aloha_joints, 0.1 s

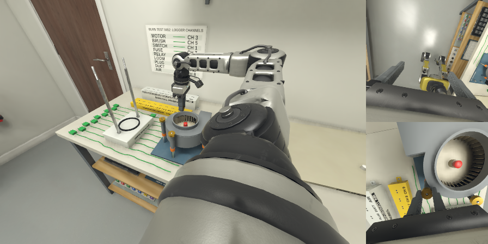R joints 55 101 -61 90 -84 85 166, 303 -582 158, 0 0 -100, -9 100 0, 25. L joints 155 41 -110 105 -38 102 -119, 299 165 442, 0 0 -100, 0 -100 0, 110. Torso joints 407. Base. Head -66 38. Camera 75 -78 493, 32 -72 -61, -91 -41 0
[2.713, 0.711, -1.928, 1.838, -0.658, 1.786, -2.071, 1.00, 0.968, 1.759, -1.067, 1.579, -1.465, 1.482, 2.892, 0.23, 0.407, 0.000, 0.000, 0.000, -1.153, 0.662]

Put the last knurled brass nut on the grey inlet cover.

[2.712, 0.709, -1.928, 1.836, -0.658, 1.786, -2.071, 1.00, 0.964, 1.758, -1.072, 1.579, -1.464, 1.473, 2.904, 0.00, 0.407, 0.000, 0.000, 0.000, -1.152, 0.662]
